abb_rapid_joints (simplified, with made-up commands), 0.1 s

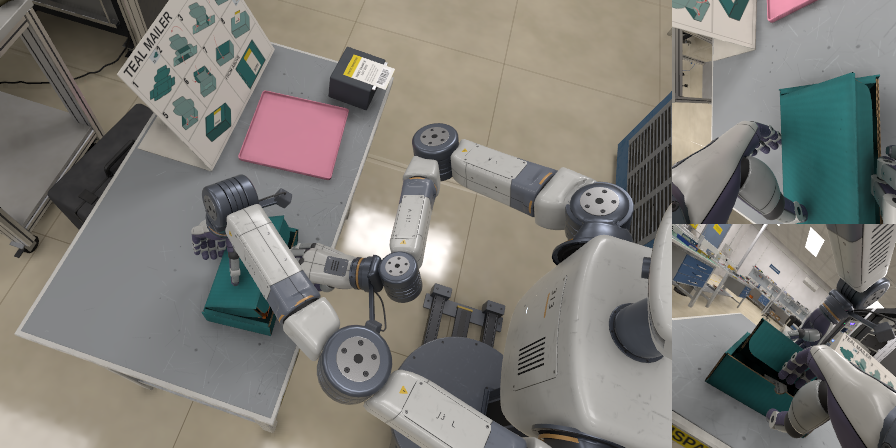R joints 64 27 -81 123 2 -91 81, 545 -17 79, 50 4 -87, 86 7 50, 44, tips 15 17 124, 21 76 125, 4 76 125, -12 77 122, -28 79 109. L joints 92 -10 -92 29 80 -83 -10, 685 -2 87, -19 52 -83, -66 56 50, 87, tips 13 5 124, 20 -98 125, 4 -97 126, -12 -98 121, -28 -98 106. Torso joints 586. Base. Camera 435 288 994, 7 -44 -89, -95 -30 7
T_ROB_R: MoveAbsJ [64.1,27.3,-81.5,122.7,1.5,-91.3,80.7], v10, fine, tool0;
T_ROB_R: g_MoveTo 43.7;
T_ROB_R: Set_thumb [14.9,17.2,124.4];
T_ROB_R: Set_index [20.9,76.0,125.4];
T_ROB_R: Set_middle [4.2,75.9,124.8];
T_ROB_R: Set_ring [-12.5,76.6,122.0];
T_ROB_R: Set_little [-27.8,79.0,109.4];
T_ROB_L: MoveAbsJ [92.3,-9.7,-91.9,29.0,80.3,-82.6,-9.7], v10, fine, tool0;
T_ROB_L: g_MoveTo 87.2;
T_ROB_L: Set_thumb [13.3,4.6,123.7];
T_ROB_L: Set_index [20.4,-97.8,125.0];
T_ROB_L: Set_middle [4.3,-97.4,125.6];
T_ROB_L: Set_ring [-12.3,-97.7,121.5];
T_ROB_L: Set_little [-28.1,-97.6,105.9];
Set_torso [586.0];
Set_base [0.0,0.0,0.0];

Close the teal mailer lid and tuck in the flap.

T_ROB_R: MoveAbsJ [63.4,27.6,-83.2,121.9,-3.9,-89.3,81.8], v80, fine, tool0;
T_ROB_R: g_MoveTo 46.3;
T_ROB_R: Set_thumb [15.0,17.3,124.4];
T_ROB_R: Set_middle [4.5,81.7,125.4];
T_ROB_R: Set_little [-27.0,78.7,109.3];
T_ROB_L: MoveAbsJ [92.1,-5.4,-91.7,36.7,79.6,-80.6,-4.7], v400, fine, tool0;
T_ROB_L: g_MoveTo 72.1;
T_ROB_L: Set_thumb [17.3,2.5,124.7];
T_ROB_L: Set_index [22.4,-93.9,126.1];
T_ROB_L: Set_middle [4.3,-97.2,125.6];
T_ROB_L: Set_ring [-12.3,-98.2,121.4];
T_ROB_L: Set_little [-27.8,-97.1,105.4];
